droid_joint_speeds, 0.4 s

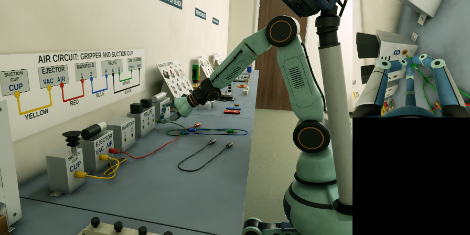R joints 13 1 122 -54 -19 -125, 581 -61 47, 82 6 -57, -57 13 -81, 6, tips 0 -7 142, 12 4 144, -13 3 144. Torso joints 21. Base. Camera 176 1053 371, 28 -92 -26, -96 -29 0

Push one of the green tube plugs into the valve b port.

[-0.02, 0.05, -0.08, 0.00, 0.04, 0.02, 0.91, 0.000, 0.000, 0.000, 0.000, 0.000, 0.000, 0.000, 0.000, 0.000, 0.000, 0.000, 0.000, 0.000]
